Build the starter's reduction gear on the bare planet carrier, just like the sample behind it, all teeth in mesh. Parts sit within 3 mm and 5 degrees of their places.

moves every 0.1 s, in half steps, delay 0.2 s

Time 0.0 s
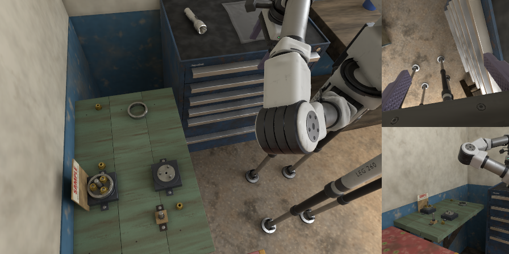C558 R557619398486598511491487599110e546584305

hold
R489506498
R473516498
R448528495500500502500
R425540491499502504500
R407548487498502511500
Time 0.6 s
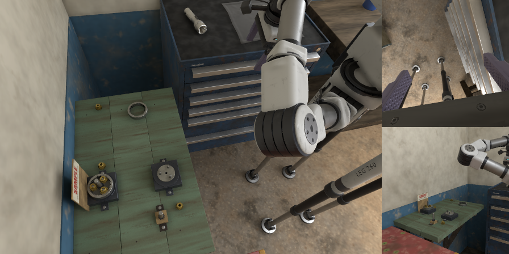C558 R553622398486598511491487599110e546586305

R397552487495504517500e495536485
R393552486495504526500e496534489
R389550487494506530497
R389550487495506534500
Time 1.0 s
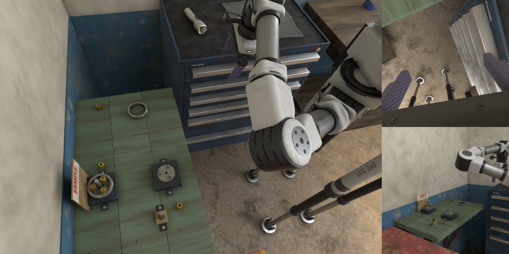C558 R534631395478597509494489599110e545593301

R389550487495508536496
R389550489495508536500
R389550489495508536500
R391550488495506536500
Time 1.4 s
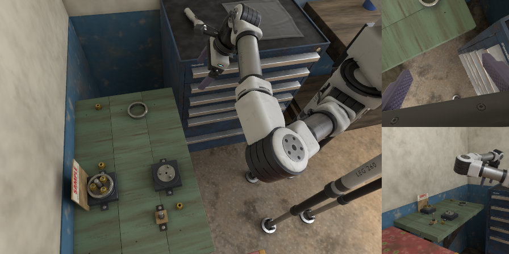C558 R512642393458590508501492600106e545598299

R391552488497506535500
R394552490497508535500
R394554490497508535500
R396556491499506533500
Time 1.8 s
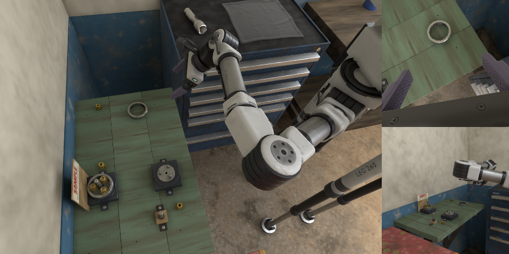C558 R489653390438578507507496600106e544604297

R398560491500506529500
R406564491501504522500
R416566491499504516500
R438562497500502510500
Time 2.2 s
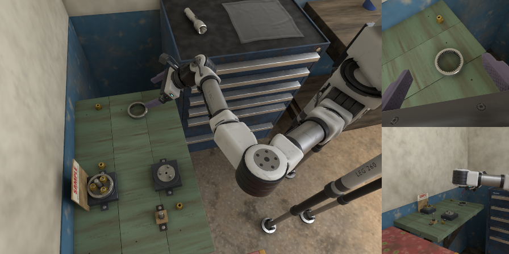C558 R468664388424564509512499599106e542614297

R463550498e489532508
R484532501e494516509
R494512501
hold
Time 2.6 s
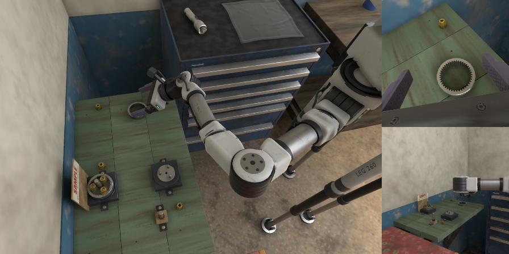C558 R457676387420559510513500599106e540624299

hold
R499510504500500500490
R496522509
R492536512
R492542512500500502500
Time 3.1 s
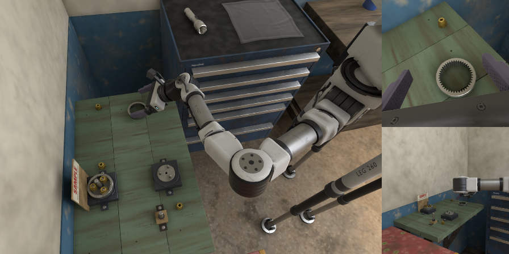C558 R457677387420559510513500599106e540625300

R492548510
R491546506e493522514
R491538504e494516511
R494528501
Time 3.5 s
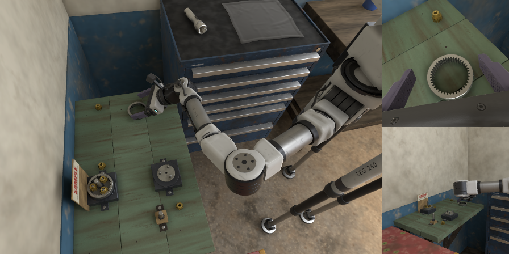C558 R455686390420559510513500599096e538632303

hold
hold
R500500500
R500500500500500500460
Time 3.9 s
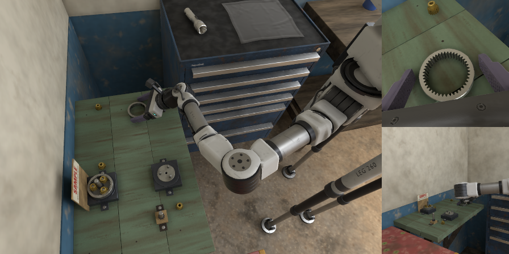C558 R454692390420558510513500599096e537634304

R500500500500500500460
R500500500500500500460
hold
R500500500500500500460
R500500500500500500460
R500500500500500500490
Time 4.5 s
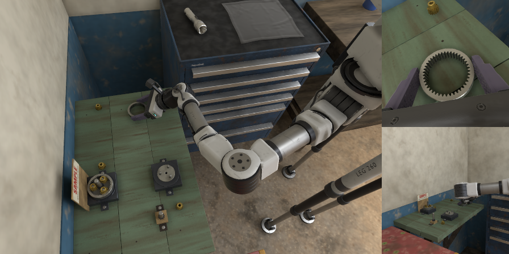C558 R454692390419558510513500599077e537634304

R500500500500500500490
R500500500500500500490
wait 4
R501486496
R504470489
R514452468500498500500
R526442448500496500500
R535442425500492500500e544454438
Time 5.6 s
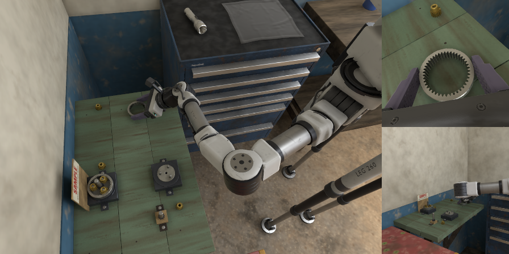C558 R454689389420559510513500599077e538633303

R541448412500488500500e553456434
R545456403500486500500e562466434
R546462400500484500500
R548470398500482502500e571474440
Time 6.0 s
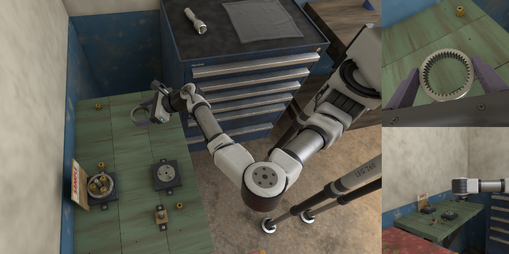C558 R462677373419559505507500600077e546625292

R548474396500482502500
R548478396498482500500
R549482394500482500500e587482449
R550488396500482500500e589484455
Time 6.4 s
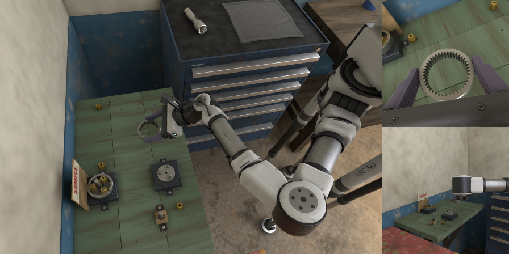C558 R470672355419558497496500600077e561620279

R550496396500484500500e595488457
R546508407500488500500e591492465
R540522418
R526530448500496500500
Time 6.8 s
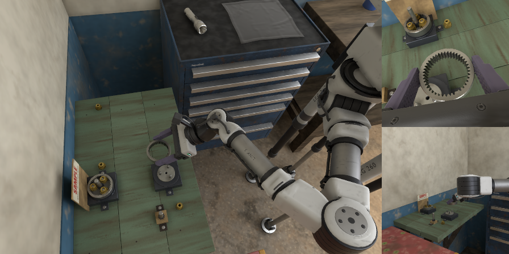C558 R481670331420558486483500599077e579617269

R513534473
R503522493
R502508498
hold
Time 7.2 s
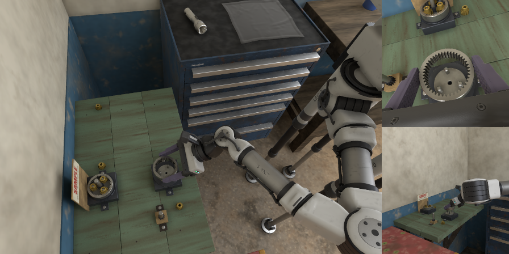C558 R486676322420558484481500598077e591619265

hold
R500504500
R502508500
R502516502
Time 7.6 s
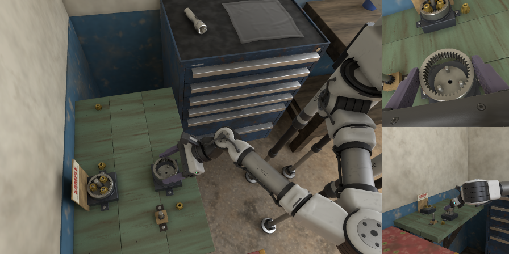C558 R486676321420558484481500598077e591620265

R502522502e496512501
R500526500
R500524500
R500516500
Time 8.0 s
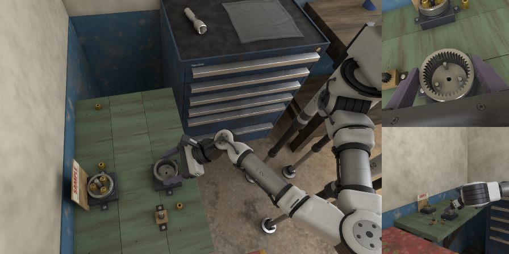C558 R486679322420558484481500598077e591622265

R502512500
R500508500
R500508500
hold
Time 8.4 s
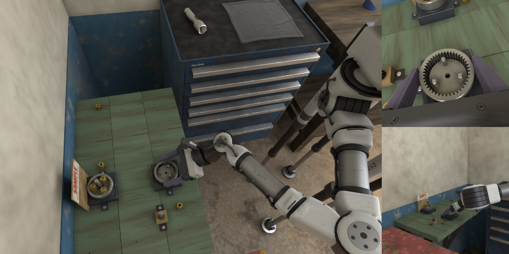C558 R486684321420559484481500598077e591625265

hold
hold
R500500500500500500511
hold
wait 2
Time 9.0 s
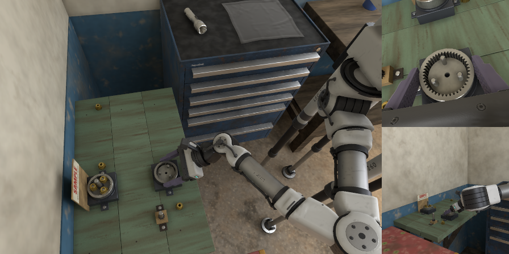C558 R486684321420558484481500598077e591626265

hold
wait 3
R504484499
R508466498500500500493
R514442489
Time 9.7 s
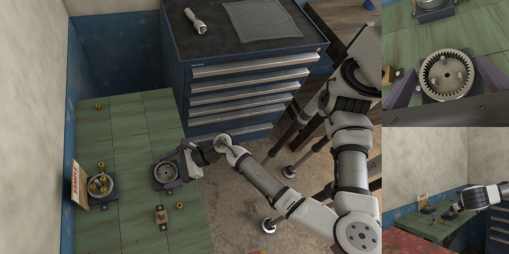C558 R486684321420558484481500598088e591626265

R518428478500496498468e528430496
R525418464500492498500e542418497
R533420454499490496460e555420501
R539432443501488496468e572434501
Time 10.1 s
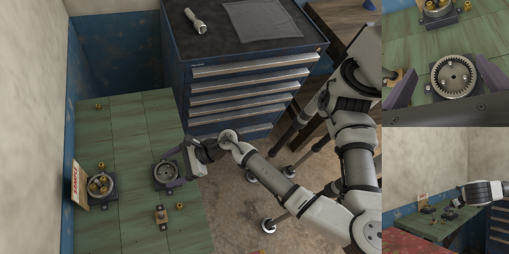C558 R489674319421559484480500598083e595618264

R540448436501488496478e573446505
R536482437501490496500e568474502
R531516444501492496500e555500499
R523552454501490496500e527530494
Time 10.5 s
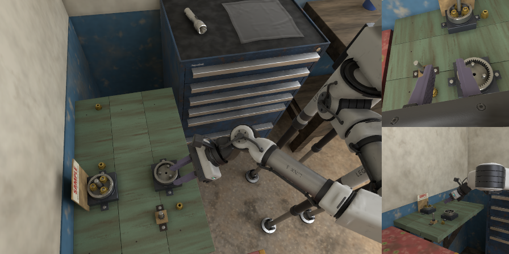C558 R496660308424561478472501596032e608604265

R515576466502490498500e507552492
R508588480500492498500e490564492
R504584489500494498500e488564492
R501566496e487552497
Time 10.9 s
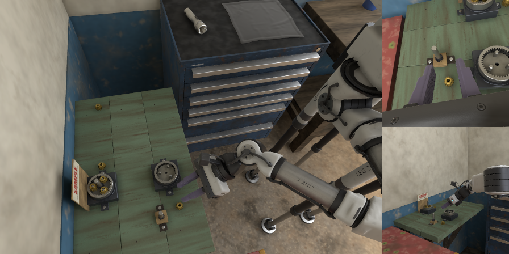C558 R501668299427563473466500594032e615608264

R500544498
R498522498
hold
hold
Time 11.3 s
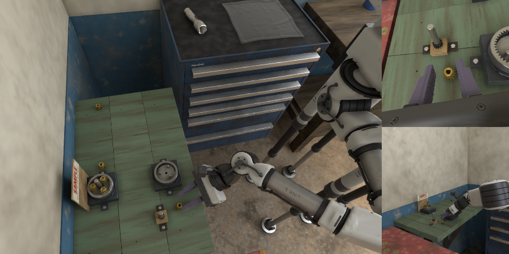C558 R502682297428564471464501593032e614619263

hold
R496512499
R491526496
R487532495
R489528496
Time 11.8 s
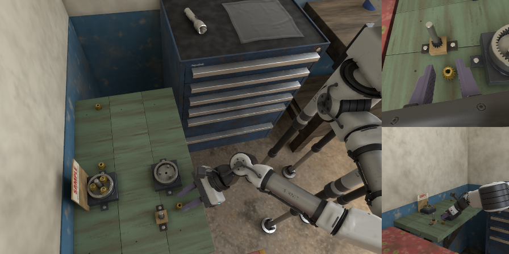C558 R501684297428564471464501593032e613620263

R493518497
hold
R500500500
R502498502502500500468
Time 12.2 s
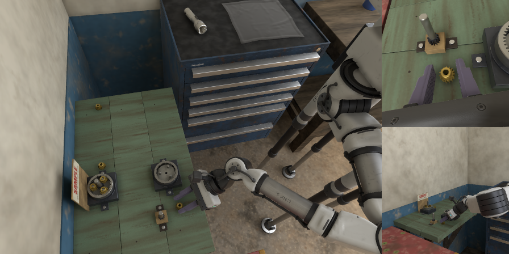C558 R499689296428564471464501593032e611625263

hold
R500500500
hold
hold
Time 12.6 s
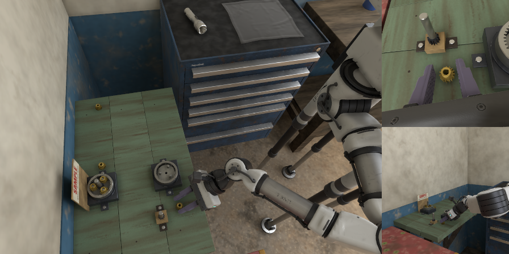C558 R499689296428564472464500593032e612625263

hold
hold
hold
R500488500e496484501
R496474503e494478499
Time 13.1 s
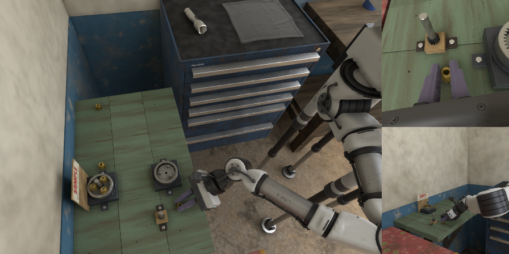C558 R499689296428564472464500593015e612625263

R489456515
R480446529e466468503
R467440546498502500500e447462503
R459442558e428468509
